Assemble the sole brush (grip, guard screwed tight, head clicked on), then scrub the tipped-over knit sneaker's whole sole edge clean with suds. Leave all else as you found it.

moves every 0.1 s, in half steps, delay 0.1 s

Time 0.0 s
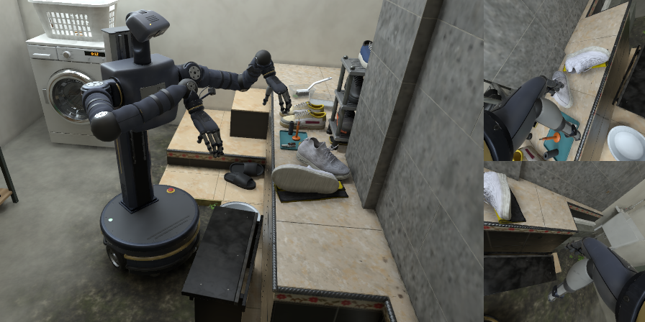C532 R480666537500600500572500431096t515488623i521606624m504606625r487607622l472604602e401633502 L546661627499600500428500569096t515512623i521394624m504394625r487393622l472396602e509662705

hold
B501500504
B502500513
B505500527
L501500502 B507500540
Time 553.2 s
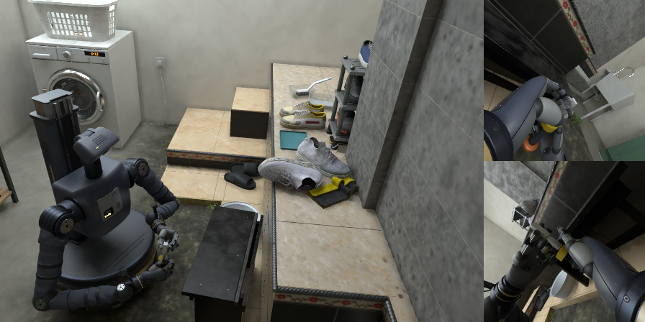C532 R434803528527487595595487472000t569595577i522559594m505549588r488547582l471552579e319823483 L436782520496500400400500504011t518468624i525441625m507443624r489457556l478458551e420819640

Rl500499499 Lt499484495i498506498m499506497
Ri501497497m500498495r500499496l500499499 Lt500501500i501500500m499500500
Rr500499496l500499499 Lt500502500i501498500m500498500
Ri500497497l500499499 Lt500502499i501497500m500496500
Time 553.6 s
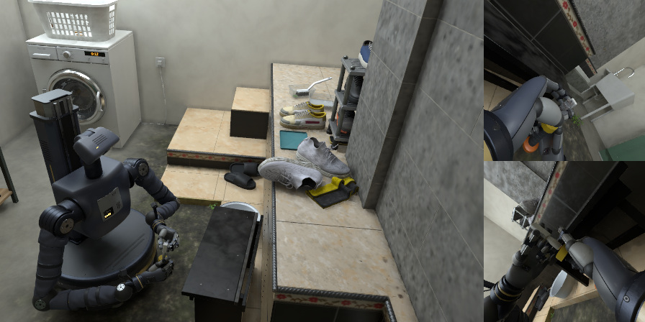C532 R433803529527487596595487472000t569596577i522558593m505548587r488546582l471551578e319823483 L436782520496500400400500504015t518471625i525440625m506443624r489457556l478458551e420819640

Ri500497496m500498495r500499496l500499498 Lt501502499i500496500m500495500
Rr500499496 Lt499509500i500489501m500489501r500500503l501502502
Ri500497497m500499496r500499497 Lt498508500m500489501r500501504l500501503
Rm500499496l500499499 Lt498505500i499494500m500492501r500502507l501502506
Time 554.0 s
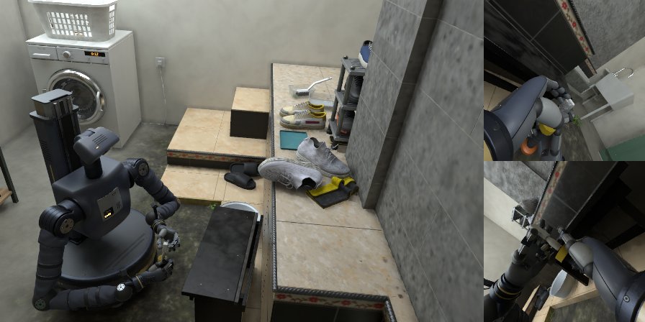C532 R433803529527488596595487472000t569595577i522556593m505546587r488545581l471550576e319823483 L436781520496500400400500504029t518477624i525432625m507434624r490458557l478459552e420819639

Lt498501500
Li499500500r500500503l500500503
Rl500499499 L501500504500502500500m500499500r500500502l500500502
L501498510500506500500r500500502
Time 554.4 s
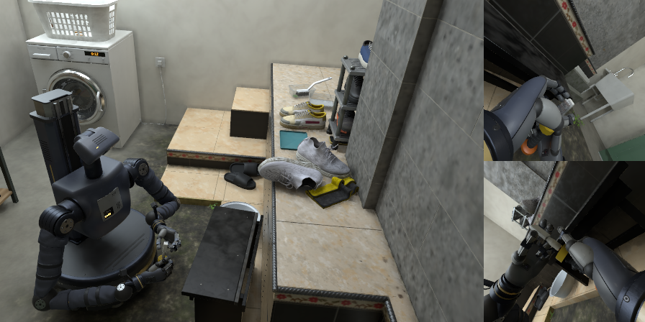C532 R433803529527487596595487472000t568596577i521556593m505546587r488544581l471549575e319823483 L436782520496500400400500504036t516479624i524428625m507428625r490459563l478461558e420819639

L503494522500510500500
Rl500499499 L508492533500512500500r500500502l501500501
L516486543500514500500
L524478551500516500500e538428582
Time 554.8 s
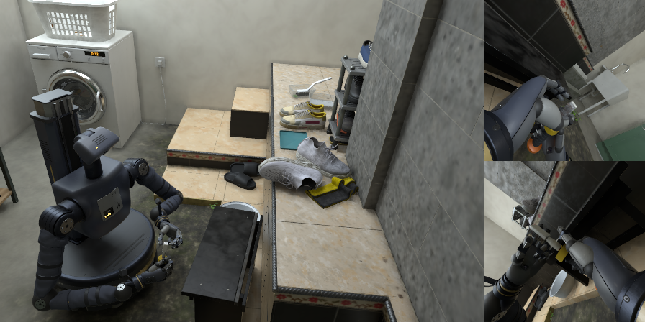C532 R433803529527487596595487472000t568596577i521556593m505546587r488544581l471548574e319823483 L437780526488500401401500512036t515479624i524428625m507428625r490459566l479461559e423815647

Rm500499496 L532472555500516500500e538412587
L538470555500514500500e522412583
L531476545500512500500e505434563
L522484529500508500500e499460538
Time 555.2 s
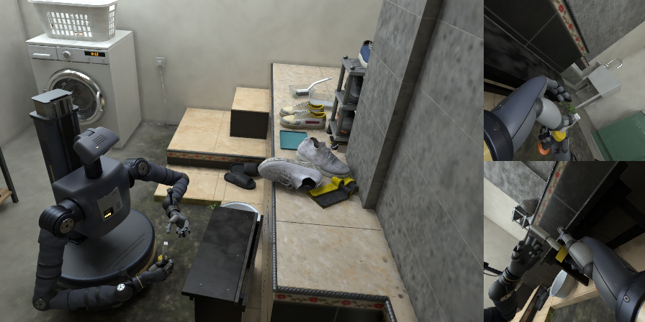C532 R433803529527487596595487472000t568596577i521556593m505546587r488544581l471548574e319823483 L444774538478500403403500522036t515479624i524428625m507428625r490459566l479461560e430797665

L511492515e497482518
Le498496507
hold
hold
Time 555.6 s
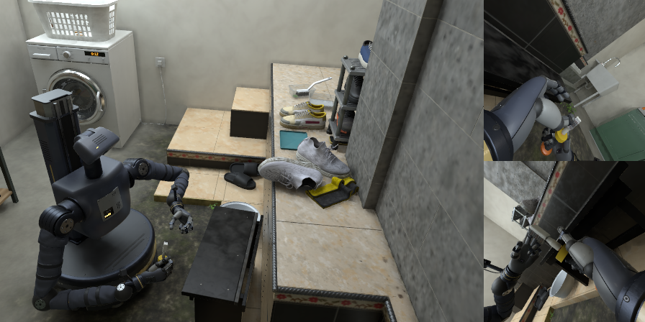C532 R433803529527487596595487472000t568596577i521556593m505546587r488544581l471548574e319823483 L446773541475500403403500525036t515479624i524428625m507428625r490459566l479461560e429792671

L500498500
R500496500 L500496500
R500490500e500486494 L500490500e500492500
R500482500e498478494 L500482500e498482501
R500476500e499472498 L500476500e498474501
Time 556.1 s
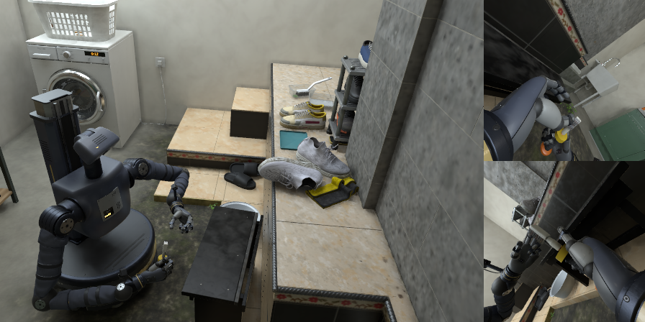C532 R433802529527487596595487472000t568596577i521556593m505546587r488544581l471548574e319822482 L446772541475500403403500525036t515479624i524428625m507428625r490459566l479461560e430791670

R500468500i501497496l500499498e500468500 L500470500e500468500
R500460500e500462500 L500462500e500462500
R500454500i500497495r500499497e499458496 L500454500e502458499
R500450500i499497495m500499495r500499496l500499498e500456492 L500448500e506454498
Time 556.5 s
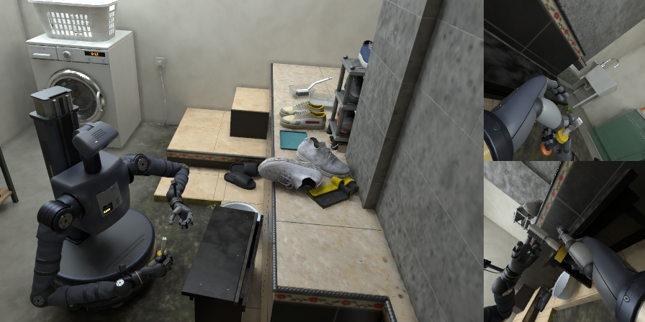C532 R433795529527487596595487472000t571595576i523554593m505545586r488544581l471547573e319815482 L446765541475500403403500525036t515479624i524428625m507428625r490459566l479461560e430784670

R500452500i499497495e500456494 L500452500e504456499
R500454500m500499494r500499496e501456496 L500456500e502456499
R498458501i500497496m500499494r500499496e500458500 L500458500e500458500
R498458501m500499494r500499496l500499498e498458501 L500460500e500460500
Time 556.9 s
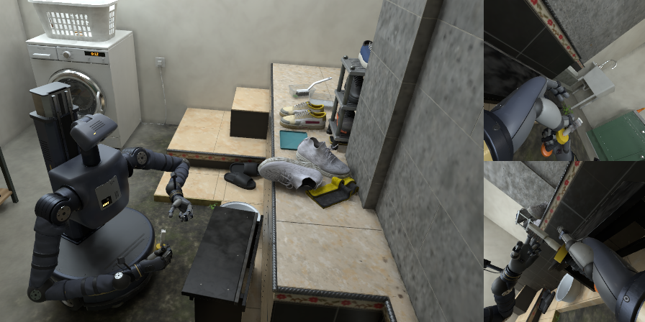C532 R433785529527487596595487472000t568596577i522552591m505543585r489543580l471546572e319805481 L446754541475500403403500525036t515479624i524428625m507428625r490459566l479461560e430774670

R500458500i500497496m500499494r500499496e500458500 L500460500e500460500
R500458500m500499494r500499496e501458497 L500458500e500458500
R500460500e500460500 L500458500e500460500
R500458500i500497496m500499494r500499495l500499498e500460500 L500458500e500460500
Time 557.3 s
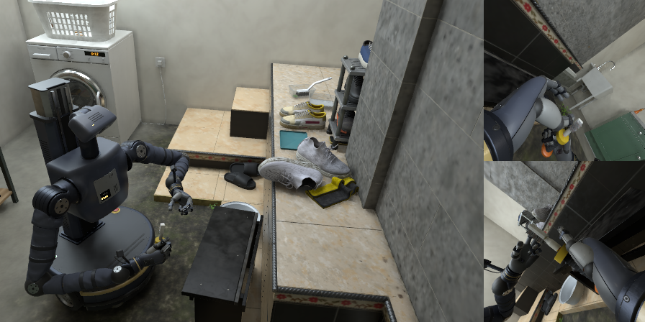C532 R433775529527487596595487472000t567596577i522550590m505542584r489542579l471546571e319796481 L446745541475500403403500525036t515479624i524428625m507428625r490459566l479461560e430765670

R500460500m500499493e500458500 L500460500e500460500
R500460500e500458500 L500460500e498460501
R500458500i500497495e499458498 L500458500e500458500
R500458500r500499495e500458500 L500458500e500458500
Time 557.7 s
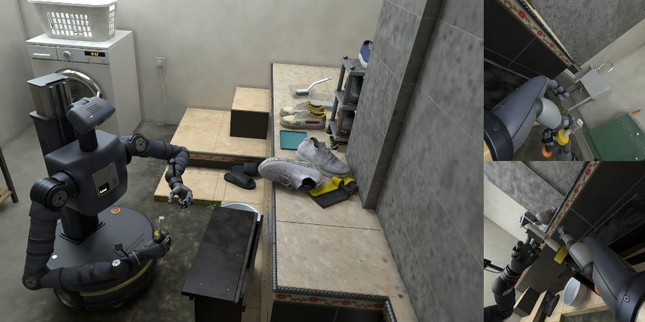C532 R433767529527487596595487472000t567596577i522549590m505540584r489541579l471545570e319787481 L446736541475500403403500525036t515479624i524428625m507428625r490459566l479461560e430756670

R500456500e499458498 L498458501e500458500
R500458500m500500493e499458498 L500460500e500460500
R500460500e500460500 L500460500e500460500
R500460500e499458498 L500458500e500460500
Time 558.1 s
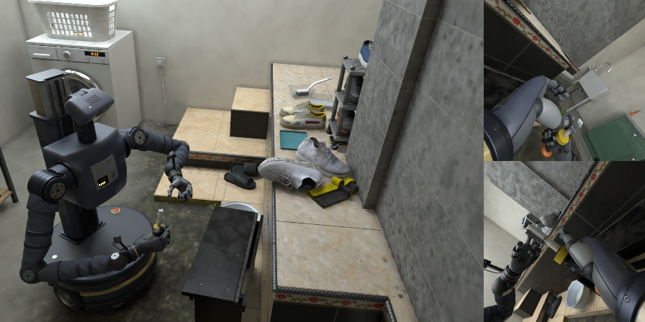C532 R433757529527487596595487472000t567596577i522548590m505540584r489541579l471545570e319778481 L446727541475500403403500525036t515479624i524428625m507428625r490459566l479461560e430747670

R500460500m500500493e500458500 L500458500e500460500
R500458500e500458500 L500458500e500458500
R500456500e499458498 L500458500e500458500
R500458500e500458500 L498460501e498460501
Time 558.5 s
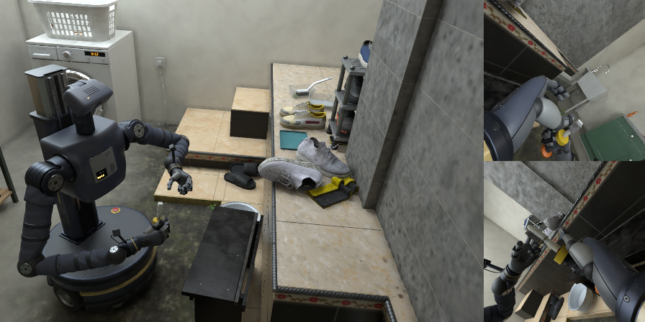C532 R433748529527487596595487472000t567596577i522548590m505540584r489540579l471545570e319769481 L446718541475500403403500525036t515479624i524428625m507428625r490459566l479461560e431738670

R500458500e500458500 L498458501e500458500
R500458500e500458500 L500458500e500458500
R500458500e499458498 L500458500e500458500
R500458500e499458498 L500458500e500460500
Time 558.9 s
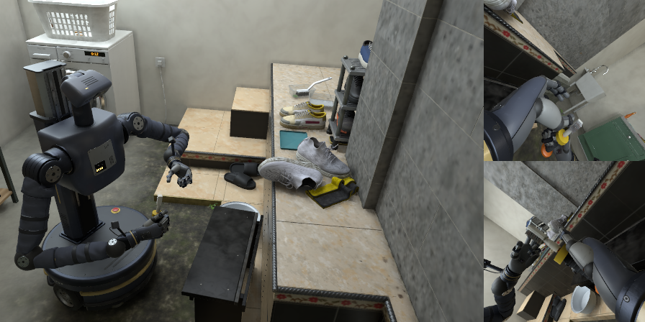C532 R433739529527488596595487472000t567596577i522548590m505540584r489540579l471545570e319760481 L446709541475500403403500525036t515479624i524428625m507428625r490459566l479461560e430729670

R500460500e499458498 L500460500e500460500
R498460501e500458500 L500460500e500460500
R500460500e500458500 L500460500e500460500
R500460500e500460500 L500460500e498460501
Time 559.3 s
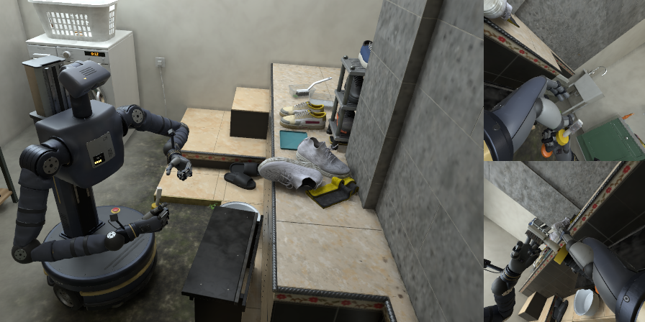C532 R433730529527488596595487472000t567596577i522548590m505540584r489540579l471545570e319751481 L446700541475500403403500525036t515479624i524428625m507428625r490459566l479461560e430720670

R500464500e499460503 L500464500e498462501
R500470500e498462507 L500470500e494466500
R500478500e498472507 L500478500e494474500
R500486500e499484503 L500486500e498486501
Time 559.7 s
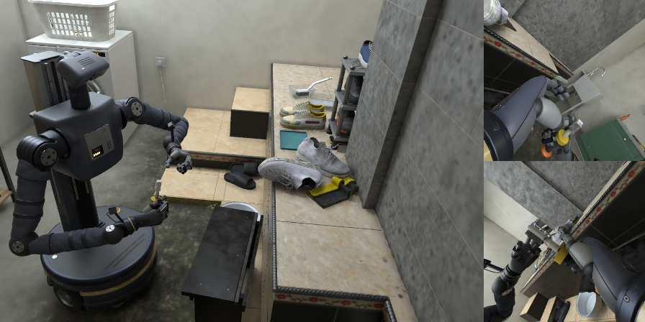C532 R433722529527488596595487472000t567596577i522548590m505540584r489540579l471545570e319742482 L446692541475500403403500525036t515479624i524428625m507428625r490459566l479461560e430712670

hold
hold
hold
hold
R505496496499502498500 L498504494500496500500t500497500i500503500m500503500
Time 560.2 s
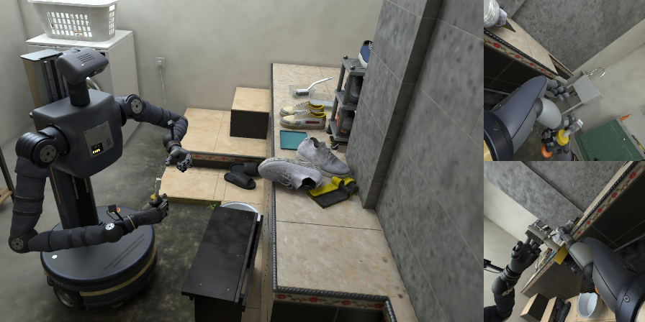C532 R433721529527487596595487472000t567596577i522548590m505540584r489540579l471545570e319740482 L446691541475500403403500525036t515479624i524428625m507428625r490459566l479461560e429710670

R512496492501506497500 L498510488500492500500t500495500m500502500r500500499
R523496486505510494500 L497518478500486500500t501484497i499508498m499507498r500500498l500500498
R532494482506516492500 L498526467500480500500t500496500i500503500m500502500r500501500l501500500
R537492478507518489500 L496530461500476500500t499503501i500499501m500500501l500500501
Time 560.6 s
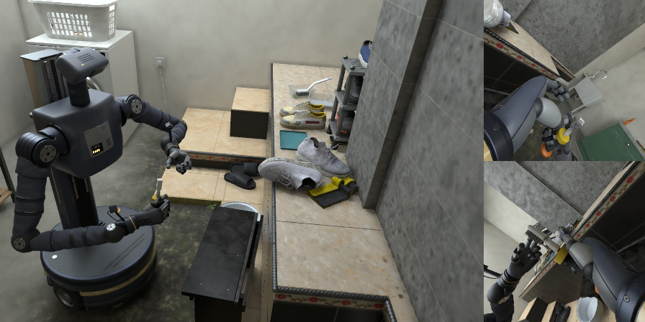C532 R436720527530485594593485468000t567596577i522548590m505540584r489540579l471545570e321742485 L446693538481500402402500519026t516473624i524432625m506431625r490459565l479461559e428716666

R541492477507518489500 L496532461500474500500i500496501r500500501l500500501
R542494479507518489500 L496532461500474500500e453570425
R541494477507518489500 L496532459500474500500
R539492477508518491500 L496530461500476500500
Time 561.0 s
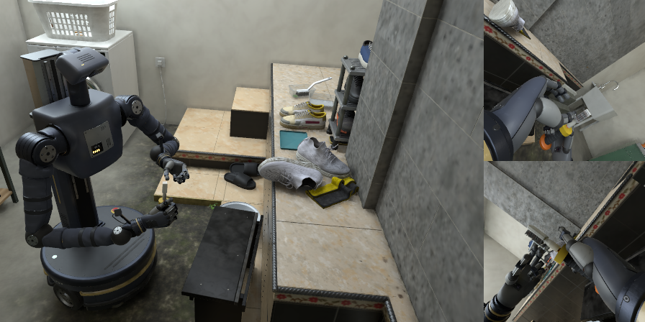C532 R445719522541477588587480455000t567596577i522548590m505540584r489540579l471545570e327746496 L446700529500500400400500500029t515475625i523431625m506431625r490460566l478461560e419734650

R536492480506518492500 L495528464500478500500
R527494487504514492500 L495520472500482500500
R516496491503508495500 L498514482500488500500
R507498496
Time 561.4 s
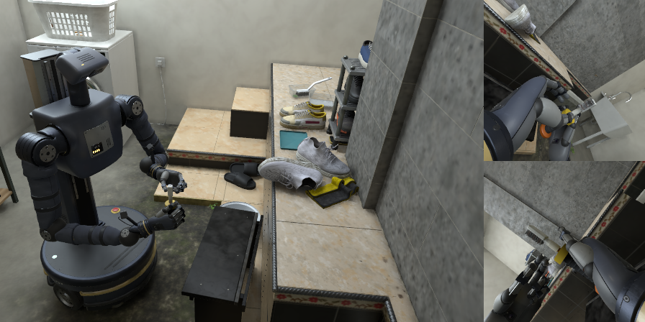C532 R453717518549470582579477444000t567596577i522548590m505540584r489540579l471545570e334749506 L446706522516500401401500484030t515476625i523431625m506431626r490460566l478461560e407743636

hold
hold
hold
hold
L498498494503500501500
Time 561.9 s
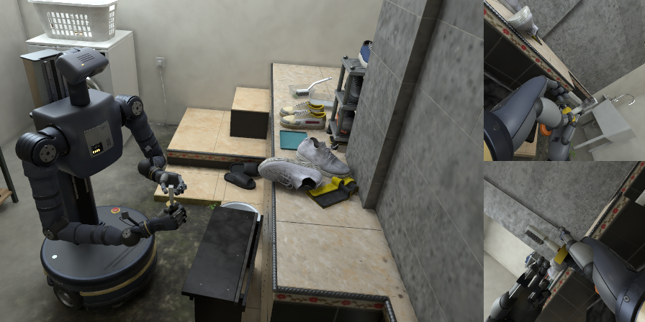C532 R454717517550469581578476442000t567596577i522548590m505540584r489540579l471545570e335749508 L446707521518500402402500482030t515476625i523431625m506431626r490460566l478461560e406744634

L500498485e512500484
L501498477504500501500e514500472
L501498470505500503500e512502465
L501500470e508502466
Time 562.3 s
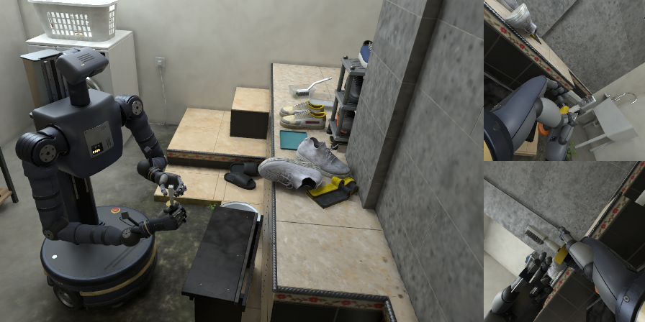C532 R454717517550469581578477442000t567596577i522548590m505540584r489540579l471545570e335749508 L446706517518502402402500482030t515476625i523431625m506431626r490460566l478461560e408744630

L502500472
L505500475
L505498477
L503500484
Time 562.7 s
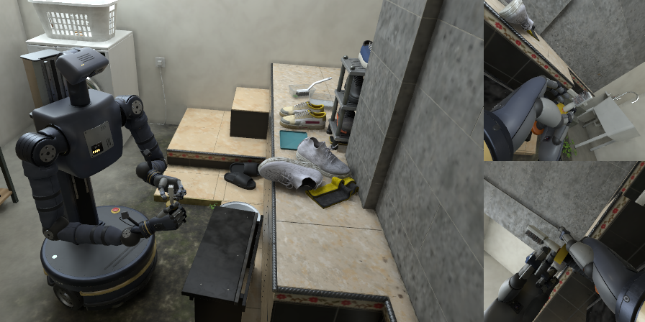C532 R454717517550469581578477442000t567596577i522548590m505540584r489540579l471545570e335749508 L447706511518503402402499482030t515476625i523431625m506431626r490460566l478461560e409745624

L501502491
L501500496
hold
hold
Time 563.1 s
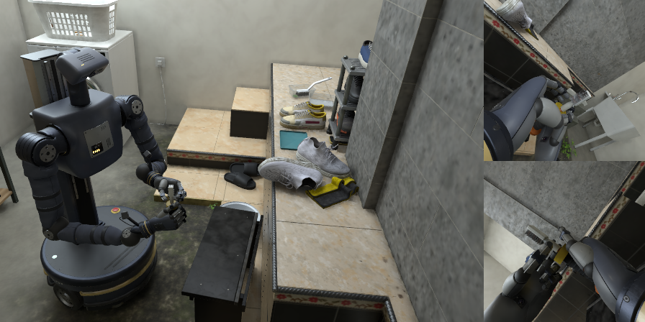C532 R454717517550469581578476442000t567596577i522548590m505540584r489540579l471545570e335749507 L447706509518503402402499482030t515476625i523431625m506431626r490460566l478461560e409745621

Lt500493500i500504500m500505500
Li500505500
Lt500493500i500505500m500506500
Lt500494500i500505500m500506500
Lt500495500i500505500m500506500
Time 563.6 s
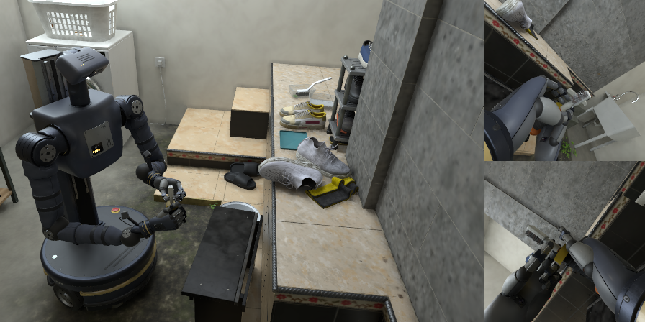C532 R454717517550469581578476442000t567596577i522548590m505540584r489540579l471545570e335749507 L447706509518503402402499482019t515469625i523435625m506436626r490460566l478461560e409745621

Lt500495500i500505500m500506500
Lt500499500i500505500m500501500
Lt500499499i500506500m500500499
Lt500495499i500501500m500503499
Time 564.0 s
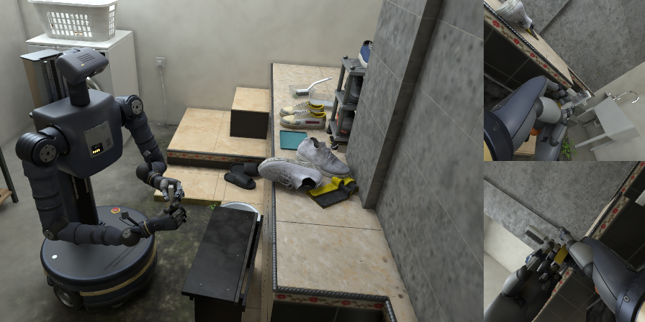C532 R454717517550469581578477442000t567596577i522548590m505540584r489540579l471545570e335749507 L447706509518503402402499482011t515466625i524440626m507440627r490460566l478461560e409745621

Lt502480494i499507497m499511496r500500499l500500499
Lt504466485i497514493m499517492r500500497l501500497
Lt506458476i496520490m498522488
Lt506459477r500500497l501499497
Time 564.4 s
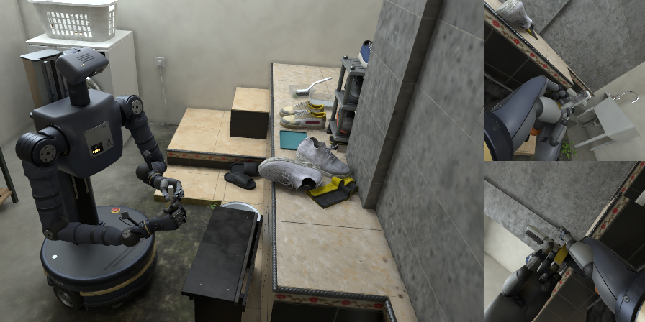C532 R454717517550469581578477442000t567596577i522548590m505540584r489540579l471545570e335749508 L447706509518503402402499482008t515464625i524442625m507441626r490460565l478461558e409745621

Li497521491r500500497l501499498
Lt506461478i498521490l500500498
Lr500500497l500500498
hold
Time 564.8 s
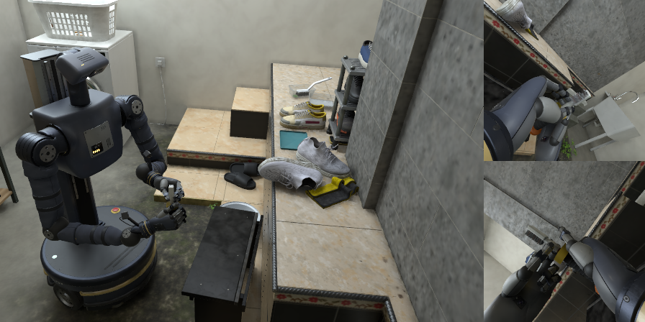C532 R454717517550469581578477443000t567597577i522548590m505540584r489540579l471545570e335749507 L447707509518503402402499482006t515463624i526442625m507441626r490460561l479460555e409745621

Rm500499494 Li493519491r500499497l500499498
Ri500504501m500504503r500503504l500502503
Ri501514509m500523517r499518517l499509512
Ri501523511m500535522r499529523l498519518 Lm497522488r500499498l500499498
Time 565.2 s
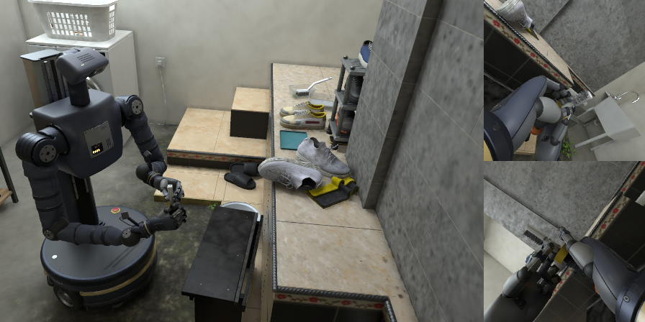C532 R454717517550469581578476443000t567597577i522549590m505540585r489541580l471545571e335749507 L447707509518504402402499482006t516464625i529444625m508441626r490459558l478459553e409745621

Ri501525511m500534518r498530519 Lt506459477
Rm500520509r499518508
Rm500510504r499509503l499506503 Lr500498499
Rt499499501
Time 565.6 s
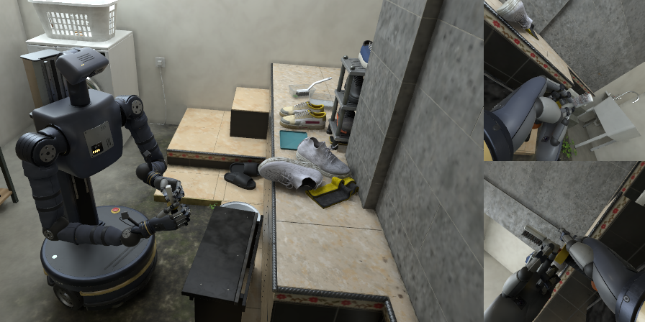C532 R454717517550469581578476443000t565596579i523576604m505577608r487573603l469563589e335749507 L447707509518504402402499482005t514464625i529446624m507441626r490458556l478458551e409745621

R501500502r500502501 Lt509459477
Rl500501500
hold
Li491517491
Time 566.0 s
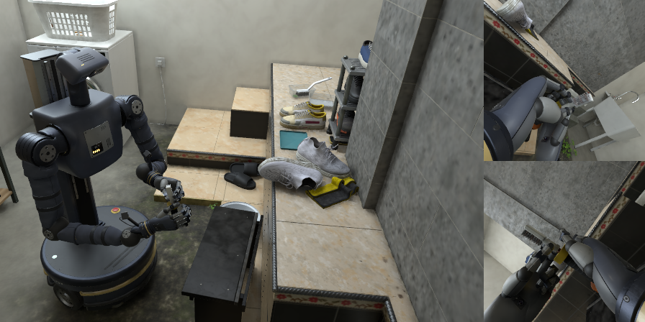C532 R454717517550469581578477443000t563596579i523578604m505581610r487576605l468567591e335749507 L447707509518503402402499482006t515464625i529446624m507441626r490457556l478458551e409745621

Rt500499502
Lt509458476i492519491
R501500502t501499501
R501500496
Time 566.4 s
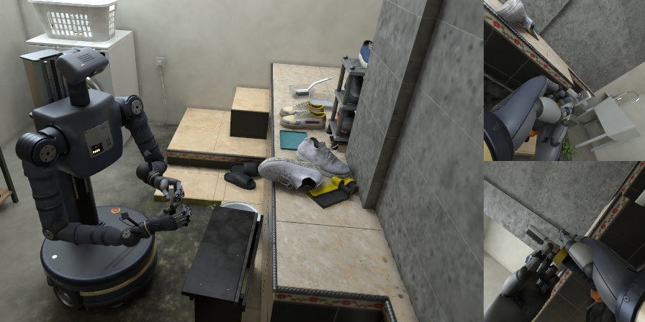C532 R454717517550469581578477442000t563595580i523578604m505581610r487576605l469567590e335749507 L447706509518503402402499482006t515463624i523443625m507442626r490457556l478458551e409745621

R500502485
R498504467 Lt506460477i496522489m498520489
R496506453e499496471
R496500447499496503500t500501499 Lm498517490
